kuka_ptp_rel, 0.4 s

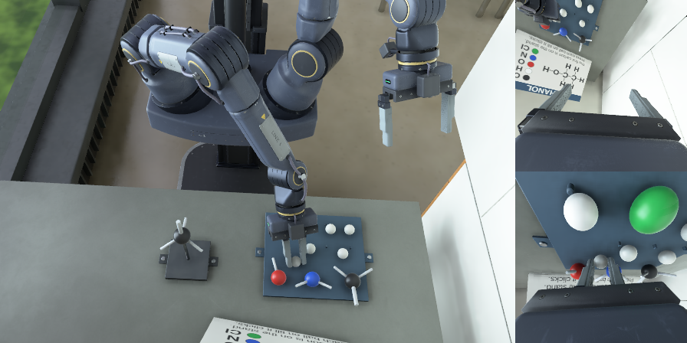R joints -48 73 -4 89 -101 29 122, 496 180 28, 62 17 -77, -26 97 0, 25. L joints 58 -28 32 111 4 48 -13, 375 368 394, 56 19 -81, -31 95 1, 110. Torso joints 494. Base. Camera 887 68 1043, -53 1 -85, -4 100 3

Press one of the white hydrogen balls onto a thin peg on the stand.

R: PTP_REL {A1 1.38, A2 -1.80, A3 0.96, A4 0.02, A5 3.78, A6 -1.56, A7 -3.83}
R: GRIP(0.0)
L: PTP_REL {A1 -1.65, A2 1.00, A3 -1.26, A4 -0.68, A5 -0.30, A6 1.09, A7 -2.90}
L: GRIP(70.0)
